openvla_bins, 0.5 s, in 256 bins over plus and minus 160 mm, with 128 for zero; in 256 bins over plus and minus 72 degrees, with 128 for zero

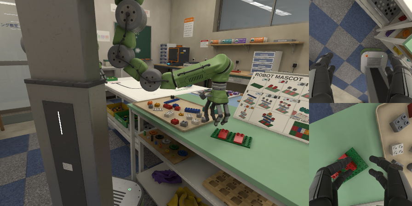R 284 81 764, 0 96 29, -31 -28 91, 42, tips 18 -29 146, 18 29 147, -18 29 146, -18 -29 147. L -429 -157 1190, -2 95 30, 96 10 -25, 126, tips 18 74 147, 18 -74 147, -18 -74 147, -18 74 147. Base. Camera 369, 1 -95 -30

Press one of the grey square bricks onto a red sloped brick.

55 110 165 127 188 147 85 128 128 128 128 128 128 128 128 128 128 128 128 128 128 128 128 128 128 255 128 128 128 128 128 128 128 128 128 128 128 128 128 128 128
